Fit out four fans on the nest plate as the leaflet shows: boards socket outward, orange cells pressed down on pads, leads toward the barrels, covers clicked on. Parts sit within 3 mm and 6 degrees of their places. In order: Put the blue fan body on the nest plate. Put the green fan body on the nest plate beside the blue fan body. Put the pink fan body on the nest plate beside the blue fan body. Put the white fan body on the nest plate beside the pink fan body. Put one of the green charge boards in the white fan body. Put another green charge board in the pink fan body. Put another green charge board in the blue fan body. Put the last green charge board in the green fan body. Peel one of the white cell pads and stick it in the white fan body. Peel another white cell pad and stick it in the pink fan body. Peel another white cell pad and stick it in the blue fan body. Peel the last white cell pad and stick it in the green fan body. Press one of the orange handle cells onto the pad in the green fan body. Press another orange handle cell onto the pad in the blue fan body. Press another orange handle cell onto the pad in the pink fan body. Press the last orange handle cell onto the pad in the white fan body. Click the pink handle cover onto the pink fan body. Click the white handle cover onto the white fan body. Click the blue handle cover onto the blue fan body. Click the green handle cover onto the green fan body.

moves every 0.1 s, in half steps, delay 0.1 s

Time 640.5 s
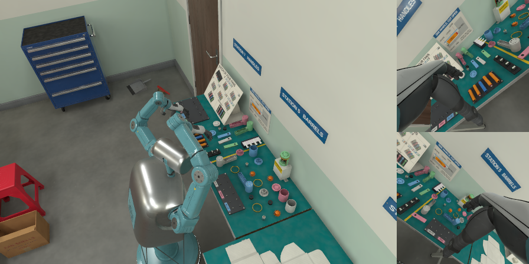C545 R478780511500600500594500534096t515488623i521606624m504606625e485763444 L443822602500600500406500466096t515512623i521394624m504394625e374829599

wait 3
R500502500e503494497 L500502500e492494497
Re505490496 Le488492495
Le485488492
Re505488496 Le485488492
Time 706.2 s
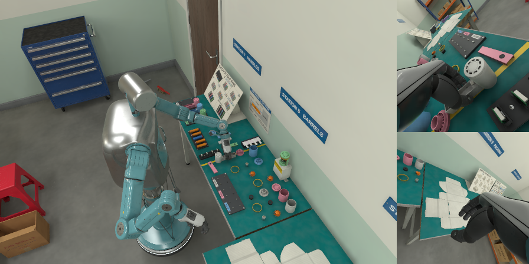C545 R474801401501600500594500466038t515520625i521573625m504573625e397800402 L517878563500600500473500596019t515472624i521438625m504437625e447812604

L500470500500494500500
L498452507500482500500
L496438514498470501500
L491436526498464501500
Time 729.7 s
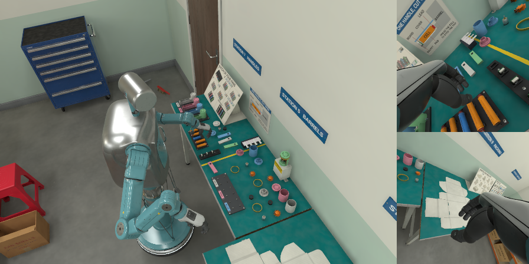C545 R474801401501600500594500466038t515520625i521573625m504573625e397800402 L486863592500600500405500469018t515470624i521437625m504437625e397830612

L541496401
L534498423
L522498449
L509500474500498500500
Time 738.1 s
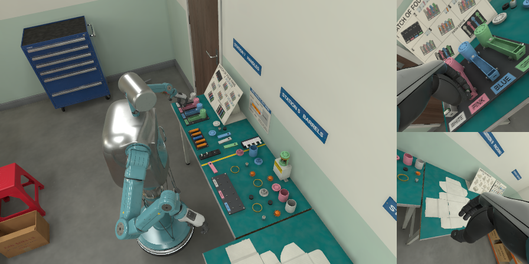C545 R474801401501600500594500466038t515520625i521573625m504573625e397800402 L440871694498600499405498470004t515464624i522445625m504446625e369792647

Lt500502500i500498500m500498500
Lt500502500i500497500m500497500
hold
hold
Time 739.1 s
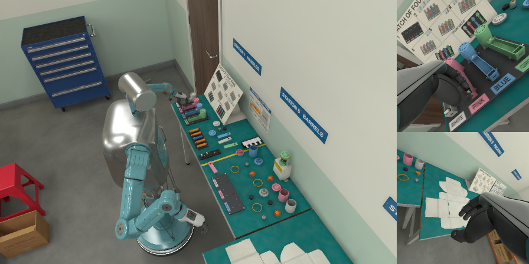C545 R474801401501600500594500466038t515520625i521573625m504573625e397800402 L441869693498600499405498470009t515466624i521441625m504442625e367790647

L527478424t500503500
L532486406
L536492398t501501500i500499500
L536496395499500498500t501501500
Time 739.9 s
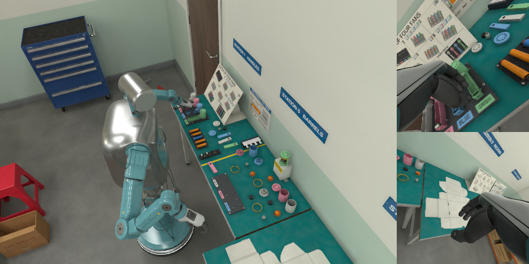C545 R474801401501600500594500466038t515520625i521573625m504573625e397800402 L453864657498600499405498470017t515469624i521437625m504437625e362796641

L537498396
L537498396502500499500
L534498396
L534498396499500498500
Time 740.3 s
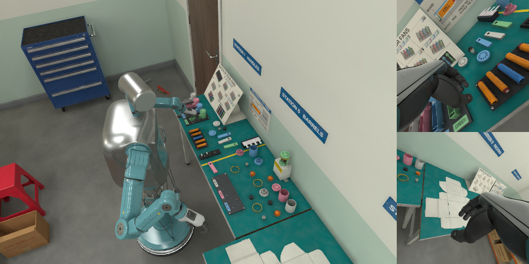C545 R474801401501600500594500466038t515520625i521573625m504573625e397800402 L461864635499600500405499470017t515469624i521437625m504437625e366808635

L537498396
L537498396
L537496396
L536496395500500500500
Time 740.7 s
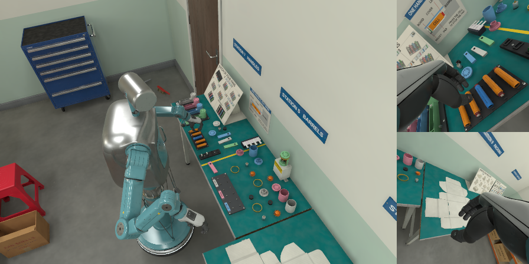C545 R474801401501600500594500466038t515520625i521573625m504573625e397800402 L469863613499600499405499469017t515469624i521437625m504437625e376820624

L534498396
L536498398
L536498398
L536498400502500499500
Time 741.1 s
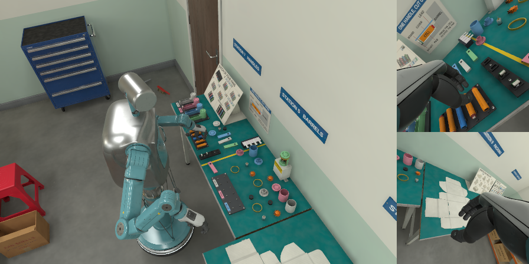C545 R474801401501600500594500466038t515520625i521573625m504573625e397800402 L478863588499600500405499469017t515469624i521437625m504437625e391832606

L532498409
L525498431e541506467
L513498457e534500500
L506500482e518498508
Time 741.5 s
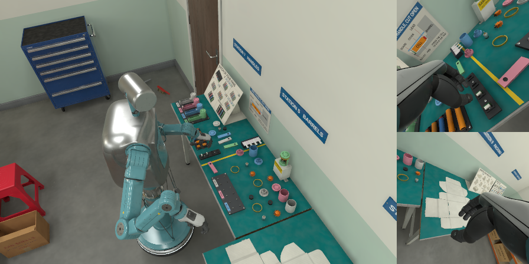C545 R474801401501600500594500466038t515520625i521573625m504573625e397800402 L484862572500600501405500469017t515469624i521437625m504437625e398834597

hold
hold
hold
L500520503
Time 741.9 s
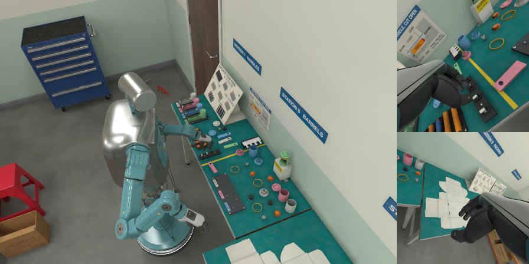C545 R474801401501600500594500466038t515520625i521573625m504573625e397800402 L485862570500600500405500469017t515469624i521437625m504437625e401834598

L500540506499502498500
L500546506
L500540503
L498532501
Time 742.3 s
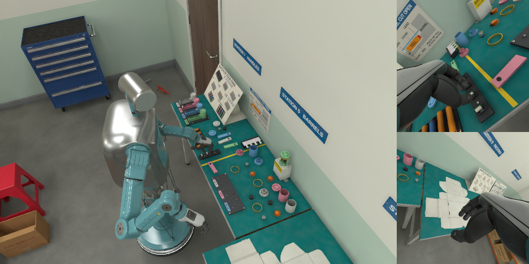C545 R474801401501600500594500466038t515520625i521573625m504573625e397800402 L485871570501600500405500470017t515469624i521437625m504437625e398834599

L500526500
L500516500
hold
hold
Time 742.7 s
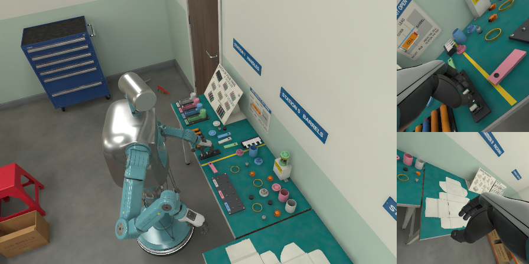C545 R474801401501600500594500466038t515520625i521573625m504573625e397800402 L485874570501600500405501470017t515469624i521437625m504437625e397834599

Lt500499500i500501500m500502500
Lt500496500i500503500m500505500
hold
Li500503500m500505500
Lt500497500i500503500m500505500
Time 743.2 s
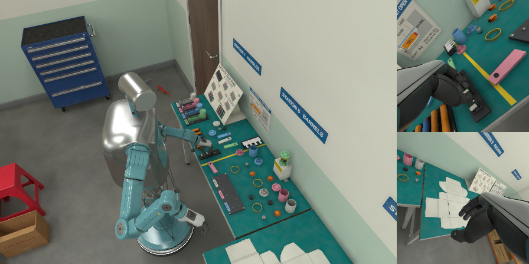C545 R474801401501600500594500466038t515520625i521573625m504573625e397800402 L485874570501600500405501470010t516466624i521440625m504442625e397834599

Lt500497500i500503500m500505500
Lt500497500i500503500m500505500
Lt500501501i500503501m500500499
Lt500502500i500503500m500499499
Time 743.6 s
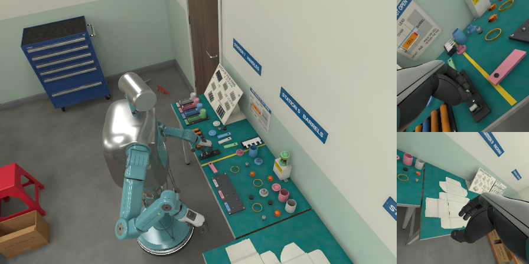C545 R474801401501600500594500466038t515520625i521573625m504573625e397800402 L485874570501600500405501470005t516464624i521443625m504445626e397834599

Li500505500
Lt500497499i500502499m500501500
Lt500492498i499504498m500503499
Lt500489497i499506497m500504499
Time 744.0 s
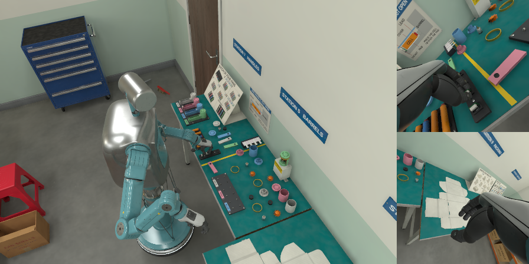C545 R474801401501600500594500466038t515520625i521573625m504573625e397800402 L485874570501600500405501470005t516465624i522445626m504445625e397834599

Lt501489497i499507498
hold
Li499507497m500504498
Li499508497
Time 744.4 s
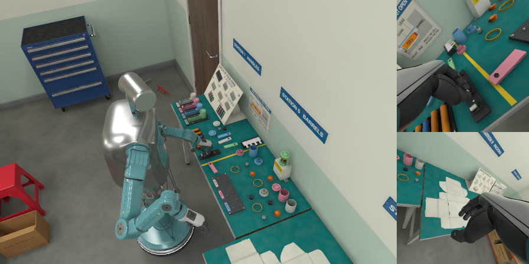C545 R474801401501600500594500466038t515520625i521573625m504573625e397800402 L485874570501600500405501470003t515463624i521445626m504445625e397834599

hold
hold
L500486500
L498472504
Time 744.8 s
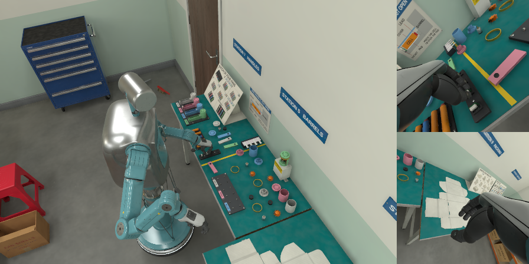C545 R474801401501600500594500466038t515520625i521573625m504573625e397800402 L485873570501600500405501470003t515463624i521445625m504445625e397834599

L493462519
L486462542
L477470568
L468480588
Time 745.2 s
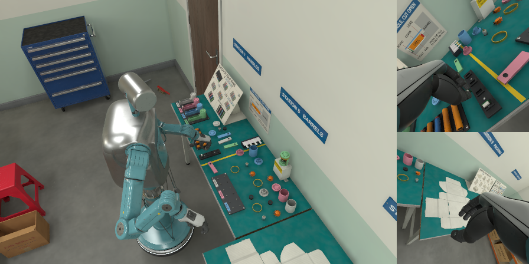C545 R474801401501600500594500466038t515520625i521573625m504573625e397800402 L482866579501600500405501470003t515463624i521445625m504445625e394832605

L464488600e453468580
L464494602e452460582
L464498602e449454576
L464498600500498500500
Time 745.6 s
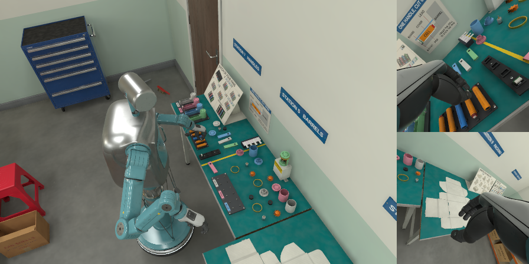C545 R474801401501600500594500466038t515520625i521573625m504573625e397800402 L474864600501600500405501470003t515463624i521445625m504445625e383824622

L464498600
L464498602
L464500602
L464500602
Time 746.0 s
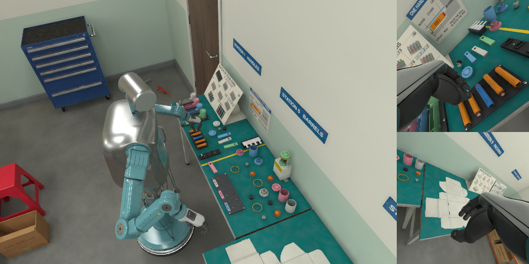C545 R474801401501600500594500466038t515520625i521573625m504573625e397800402 L466864622501600499405501469003t515463624i521445625m504445625e372811634

L464500602
L464500602
L464500600
L463500601
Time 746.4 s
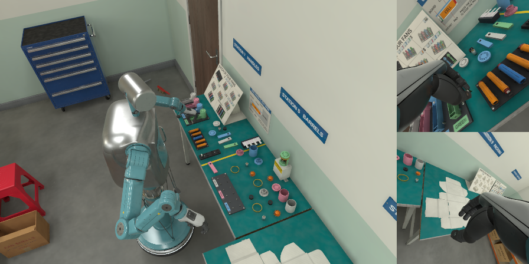C545 R474801401501600500594500466038t515520625i521573625m504573625e397800402 L459864641501600499405501469003t515463624i521445625m504445625e366800641

L464500602t500491497i500507497
L464502602
L464504600e497456518
L466508593501498502500e498482507
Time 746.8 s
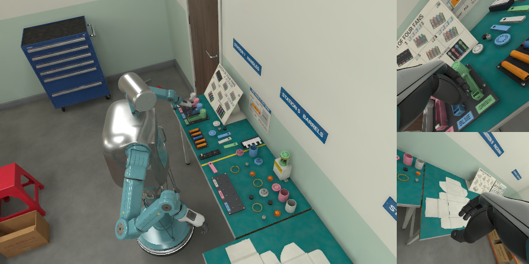C545 R474801401501600500594500466038t515520625i521573625m504573625e397800402 L451864662501600499405501469003t515463624i521445625m504445625e363787647

L476514571e502506499
L484520543e502518493
L493516519e500512494
Le500506497
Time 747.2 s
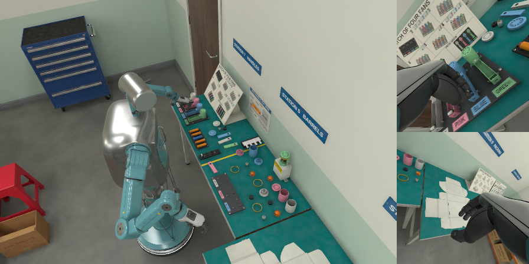C545 R474801401501600500594500466038t515520625i521573625m504573625e397800402 L447867676500600500405500469003t515463624i521445625m504445625e363786647

hold
hold
hold
hold
L501504502497500505500
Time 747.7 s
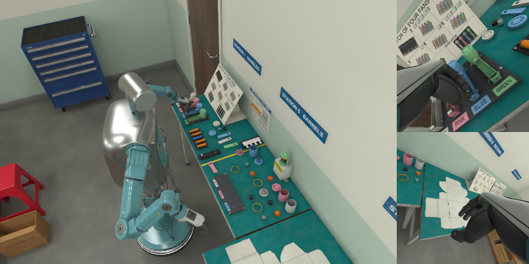C545 R474801401501600500594500466038t515520625i521573625m504573625e397800402 L447867676500600500405500469003t515463624i521445625m504445625e363787647

L504506502495502512500
L504508502495502510500
L500510500
L499510498
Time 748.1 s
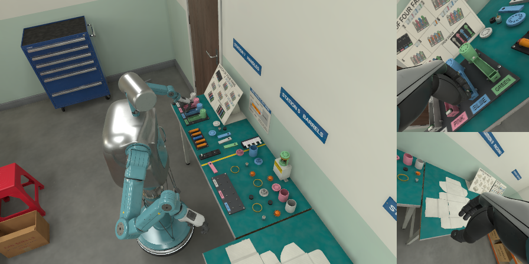C545 R474801401500600500594500466038t515520625i521573625m504573625e397800402 L447869676494600497405494469003t515463624i521445625m504445625e367785649

L500510500
L500512500
L500512500
hold
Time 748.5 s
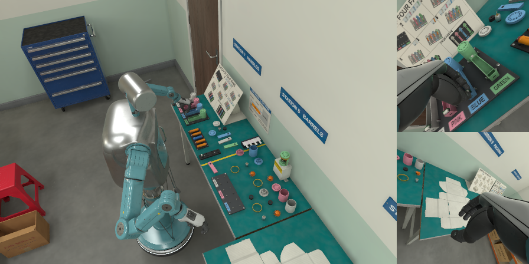C545 R474801401501600500594500466038t515520625i521573625m504573625e397800402 L447871676495600497405494469003t515463624i521446625m504445625e367786649

L500500500t501490497i500504499
hold
L500500500
hold
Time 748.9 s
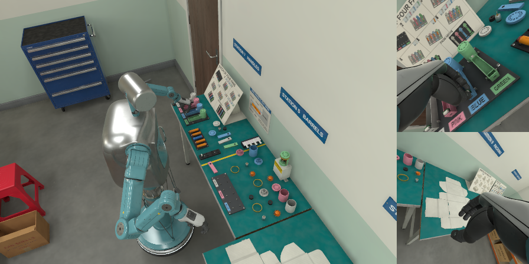C545 R474801401501600500594500466038t515520625i521573625m504573625e397800402 L447871676495600497405494469003t515463624i522445625m504445625e368786649

hold
Li499506498
Lt500494499i499504499m500503499
Lt500499500i500501500m500501500
Lt500501500i500499500m500499500
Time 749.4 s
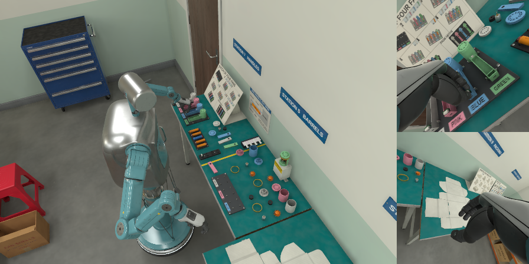C545 R474801401501600500594500466038t515520625i521573625m504573625e397800402 L447871676495600497405494469003t515464624i521445626m504445625e368786649

Lt500501500i501498500m500498500
Lt500501500i500497500m500497500
Lt500502500i500496500m500497500
Lt500503499i500495500m500497500
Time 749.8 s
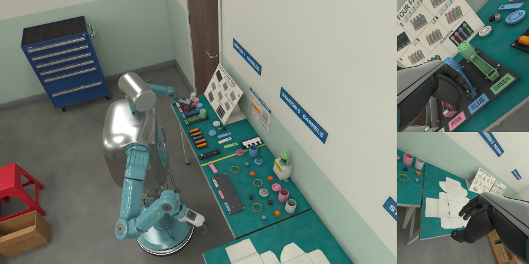C545 R474801401501600500594500466038t515520625i521573625m504573625e397800402 L447871676495600497405494469007t515465625i522444625m504443625e368786649

Lt500502499i500495500
Lt501500500i500495501m500498500
hold
L500496497
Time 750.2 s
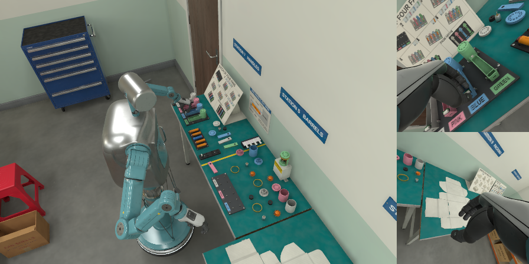C545 R474801401501600500594500466038t515520625i521573625m504573625e397800402 L447871676495600497405494469012t515467624i521440625m504440625e368786649

L500484494i501498500
L506474476t500502500i500497500m500497500
L514474443i500498500
L522480415t500503500i499499500
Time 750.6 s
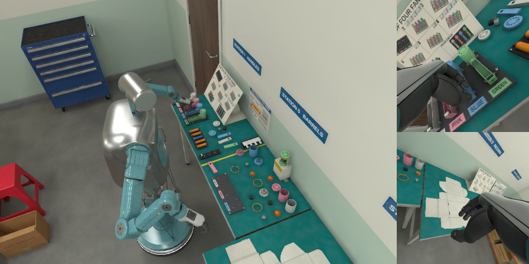C545 R474801401501600500594500466038t515520625i521573625m504573625e397800402 L448867670495600497405494470016t515468624i522436626m504438625e365787648

L526488398502500499500
L529492393t500501500
L530494392500500497500
L528496391500500497500
